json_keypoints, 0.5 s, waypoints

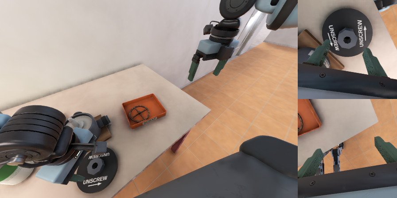R 468 -336 250, 0 0 -100, 0 -100 0, 110. L 344 135 96, 0 0 -100, -85 52 0, 70. Base. Camera 213 -25 463, 66 -22 -72, -31 -95 0
{"right": {"points": [468.4, -336.4, 369.9, 468.5, -271.5, 249.9, 468.4, -401.5, 249.9]}, "left": {"points": [343.7, 135.0, 215.8, 305.0, 158.7, 95.9, 382.0, 111.5, 95.7]}, "base": [0.0, 0.0, 0.000]}

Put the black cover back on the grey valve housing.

{"right": {"points": [468.5, -336.5, 369.9, 468.6, -271.5, 249.9, 468.6, -401.5, 250.0]}, "left": {"points": [343.9, 135.0, 154.3, 305.2, 158.7, 34.4, 382.3, 111.5, 34.3]}}
